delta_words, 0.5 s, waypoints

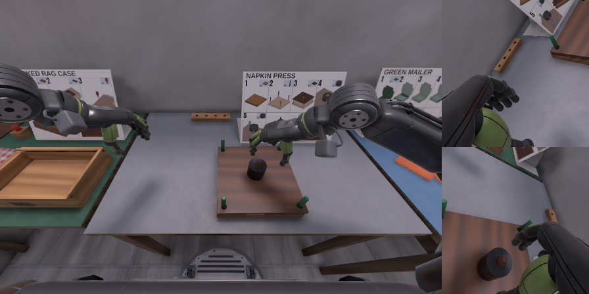R 140 344 273, 1 100 1, -86 1 51, 74, tips 16 2 125, 24 91 126, 7 91 126, -10 41 66, -22 40 59. L -241 299 281, 0 100 0, -50 1 -87, 60, tips 15 -10 124, 21 -84 126, 4 -84 126, -13 -85 122, -27 -87 109. Base. Head 0 48. Camera 503, 0 74 67, 100 0 0

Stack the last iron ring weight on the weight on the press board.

R right 119 up 24 near 55 tipaway 0 open 1t500499500i500500500m500500500r500500500l501499501 L right 2 up 1 near 1 tipaway 0 close 1i500500500m500500500r500500500l500500500 B500500500
